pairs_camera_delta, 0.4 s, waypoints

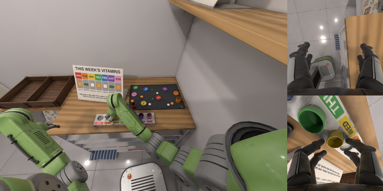R -220 146 721, -28 46 84, -58 62 -53, 53, tips 18 -35 147, 18 35 147, -18 33 147, -18 -33 147. L -560 247 550, -28 60 75, 10 -75 65, 126, tips 18 74 147, 18 -74 147, -18 -74 147, -18 74 147. Base. Camera 692, 0 -65 -76

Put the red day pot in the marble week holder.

R: position x=+0 y=-11 z=-12 grip=+1 thumb thumb_x=+0 thumb_y=-1 thumb_z=+0 index index_x=+0 index_y=+0 index_z=+0 middle middle_x=+0 middle_y=+1 middle_z=+0 ring ring_x=+0 ring_y=-1 ring_z=+0 | L: position x=+0 y=+0 z=+0 rotation rx=+0.1 ry=+0.0 rz=+0.0 | base forward=+0 left=+0 turn_left=+0.0
